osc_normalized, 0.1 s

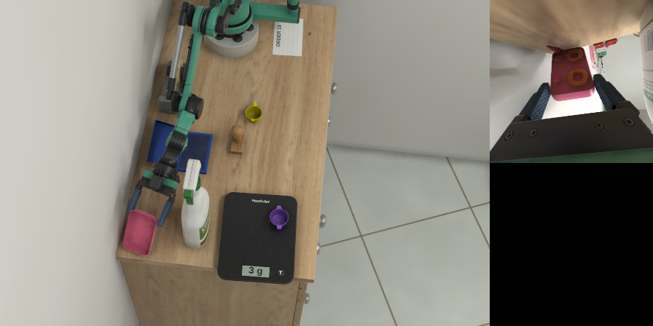R 582 -114 68, 90 -26 -35, 28 96 -1, 64. Camera 1365 193 1698, -50 -6 -86, -12 99 1

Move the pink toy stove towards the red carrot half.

[-0.019, 0.006, 0.000, 0.000, 0.000, 0.000, -0.56]
